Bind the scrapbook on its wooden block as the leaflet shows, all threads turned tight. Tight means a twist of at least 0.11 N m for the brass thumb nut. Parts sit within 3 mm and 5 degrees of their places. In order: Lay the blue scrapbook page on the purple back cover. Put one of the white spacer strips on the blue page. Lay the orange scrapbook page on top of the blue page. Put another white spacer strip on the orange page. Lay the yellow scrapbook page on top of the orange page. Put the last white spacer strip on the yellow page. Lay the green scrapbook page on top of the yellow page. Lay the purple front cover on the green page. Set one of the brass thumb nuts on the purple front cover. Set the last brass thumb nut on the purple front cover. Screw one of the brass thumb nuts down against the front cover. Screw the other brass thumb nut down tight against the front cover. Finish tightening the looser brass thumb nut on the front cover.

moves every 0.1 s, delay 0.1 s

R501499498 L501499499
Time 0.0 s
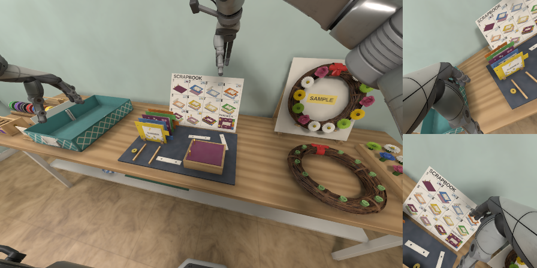C540 R517533387500600500515500599104t509490633i525612635m507613635r489613631e583508314 L388555350500600500485500401104t509510633i525388635m506387635r489387631e348557263 E508540

R501496498 L501496499
R501490499e498492501 L501489498e500490501
R501481499e498483501 L501481498e500482500
R501475498e498478501 L501475498e500476500
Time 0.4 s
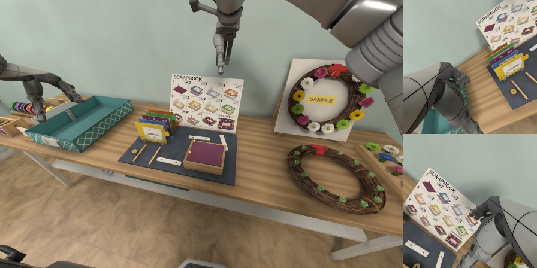C540 R517533387500600500515500599104t509490633i525612635m507613635r489613631e582509314 L388555350500600500485500401104t509510633i525388635m506387635r489387631e348558263 E508540

R501473498e497477501 L501472498e500473501
R501473499e497477501 L501472499e500473501
R501477499e498479501 L501477499e500476501
R501483499e500482502 L501483499e500482499
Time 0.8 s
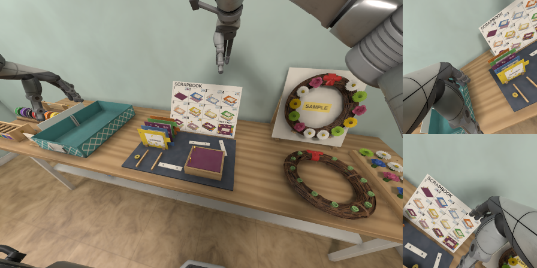C540 R517531387500600500515500599104t509490633i525612635m507613635r489613631e582508314 L388553350500600500485500401104t509510633i525388635m506387635r489387631e348557264 E508540

Re499490502 L501491498
R501498498
hold
hold
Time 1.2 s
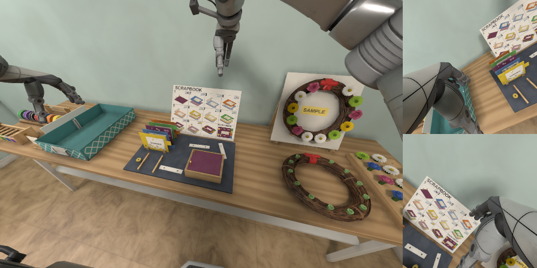C540 R517533387500600500515500599104t509490633i525612635m507613635r489613631e582508314 L388555350500600500485500401104t509510633i525388635m506387635r489387631e348557263 E508540

hold
hold
B500506501
B501517503
B502530505
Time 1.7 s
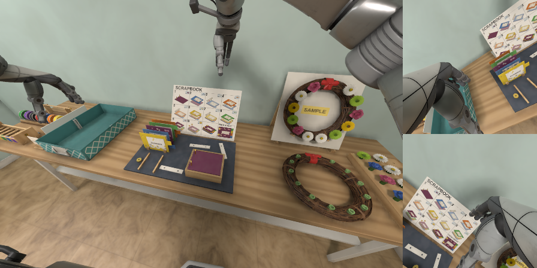C540 R517533387500600500515500599104t509490633i525612635m507613635r489613631e582508314 L388554350500600500485500401104t509510633i525388635m506387635r489387631e347557264 E508540

L495502500 B503541506
B503549508
B503553509
B503554509
